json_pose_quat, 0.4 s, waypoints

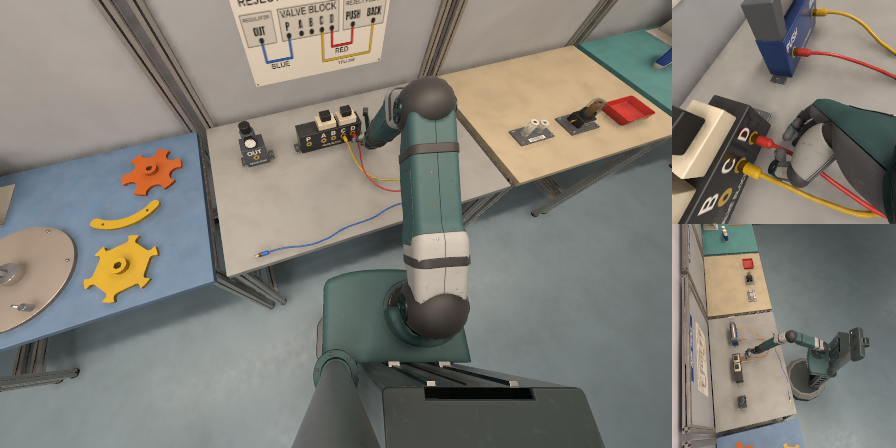R 734 89 899, 46 64 -62, 38 -77 -51, 8, tips 18 31 106, 18 63 108, 7 43 74. Base. Head 0 64. Camera 2 173 1628, 44 0 -90, 0 -100 0
{"arm": {"position": [0.734, 0.089, 0.899], "rotation": [0.324, -0.893, -0.107, -0.296], "gripper": 0.008, "thumb": [0.018, 0.031, 0.106], "index": [0.018, 0.063, 0.108], "middle": [0.007, 0.043, 0.074]}, "base": [0.000, 0.000, 0.000], "head": [0.003, 1.117]}

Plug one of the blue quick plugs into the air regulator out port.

{"arm": {"position": [0.684, 0.079, 0.939], "rotation": [0.321, -0.893, -0.108, -0.295], "gripper": 0.011, "thumb": [0.017, 0.028, 0.107], "index": [0.017, 0.065, 0.108], "middle": [0.007, 0.044, 0.074]}}
